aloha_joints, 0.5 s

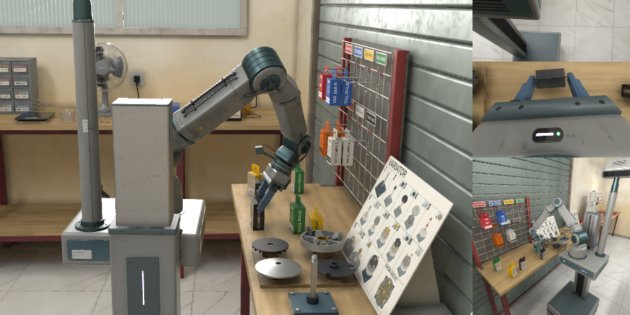R joints 107 47 52 118 -26 63 -137, 217 -292 78, -9 50 -86, 99 17 0, 65. Torso joints 536. Base. Camera -1588 -234 674, 97 1 -24, 1 -100 1
[1.867, 0.821, 0.907, 2.067, -0.462, 1.098, -2.382, 0.59, 0.536, 0.000, 0.000, 0.000]

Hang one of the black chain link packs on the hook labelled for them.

[1.863, 0.829, 0.899, 2.067, -0.469, 1.090, -2.381, 0.54, 0.536, 0.000, 0.000, 0.000]
